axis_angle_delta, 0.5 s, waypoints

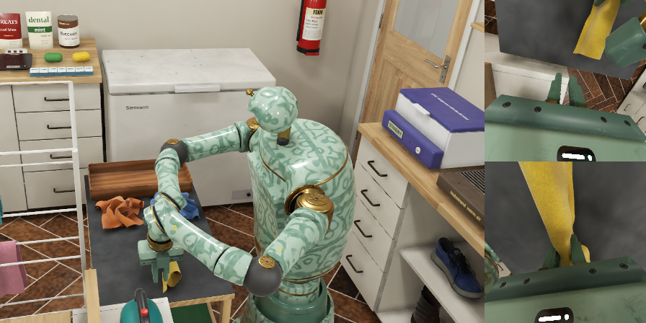R 475 90 27, 1 0 -100, 100 1 1, 20. L 524 242 101, -2 -9 -100, -100 0 2, 15. Base. Camera 712 1372 1132, -28 -82 -50, -96 28 8

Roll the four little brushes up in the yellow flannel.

right position: 0.8 0.0 2.0; rotation: 0.24 0.95 0.18 0.1; gripper: 1.4
left position: 0.0 0.0 0.0
base: 0.0 0.0 0.0
